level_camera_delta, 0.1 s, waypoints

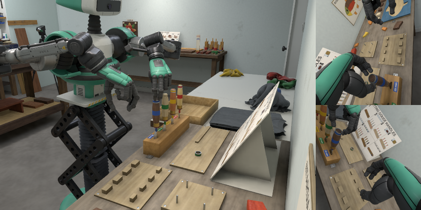R -115 270 794, 0 100 0, 99 0 14, 34, tips 15 22 125, 24 71 126, 6 71 126, -10 41 66, -21 39 59. L -8 289 978, 0 100 0, -23 -1 97, 25, tips 15 -27 125, 23 -67 125, 6 -67 126, -10 -40 66, -21 -39 59. Base. Camera 524, 0 32 95, 100 0 0

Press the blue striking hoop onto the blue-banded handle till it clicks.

R500500500500500500499t500500500i500500500m500500500r500500500l500500499 L501508499499500500501t500500500i500500500m500500500r500501500l500500500 B500500500
